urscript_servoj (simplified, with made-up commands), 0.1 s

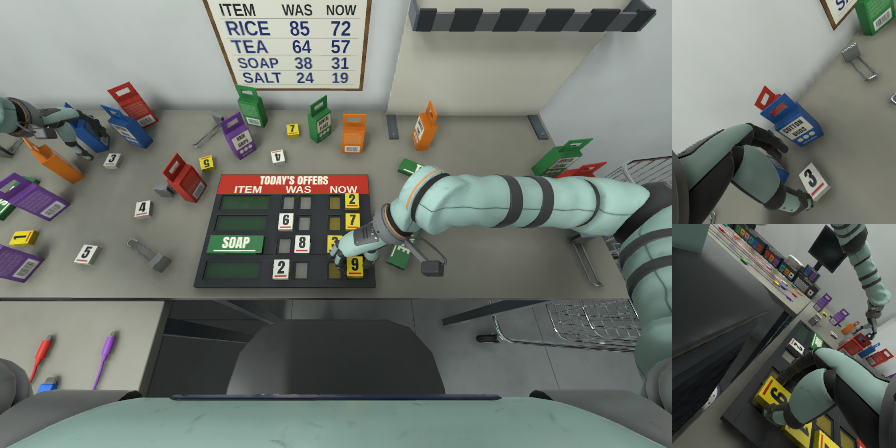R joints 60 52 -67 133 91 -66 19, 287 -33 41, -13 0 -99, 0 100 0, 24, tips 12 19 105, 18 55 105, 3 56 106. L joints 58 86 -65 69 115 -42 3, 567 552 64, 0 0 -100, -100 1 0, 56, tips 13 -5 105, 18 -73 105, 3 -74 105. Torso joints 220. Base. Head 0 54. Camera 142 1 502, 45 0 -89, 0 -100 0
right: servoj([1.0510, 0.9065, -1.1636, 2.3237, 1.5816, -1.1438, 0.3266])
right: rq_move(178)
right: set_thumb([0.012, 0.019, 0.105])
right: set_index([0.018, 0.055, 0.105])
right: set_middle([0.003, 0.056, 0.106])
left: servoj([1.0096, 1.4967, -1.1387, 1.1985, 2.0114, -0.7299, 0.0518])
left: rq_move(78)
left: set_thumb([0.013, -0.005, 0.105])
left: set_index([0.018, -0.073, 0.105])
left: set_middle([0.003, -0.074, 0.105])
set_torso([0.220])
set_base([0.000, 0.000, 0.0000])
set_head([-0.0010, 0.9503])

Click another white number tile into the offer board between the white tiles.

right: servoj([1.0480, 0.9054, -1.1651, 2.3233, 1.5776, -1.1431, 0.3259])
right: rq_move(224)
right: set_thumb([0.015, 0.042, 0.098])
right: set_index([0.017, 0.041, 0.100])
right: set_middle([0.004, 0.047, 0.102])
left: servoj([1.0014, 1.4881, -1.1377, 1.1914, 2.0099, -0.7208, 0.0445])
left: rq_move(84)
left: set_thumb([0.013, -0.007, 0.105])
left: set_index([0.018, -0.071, 0.105])
left: set_middle([0.003, -0.071, 0.105])
set_base([0.000, 0.000, -0.0002])
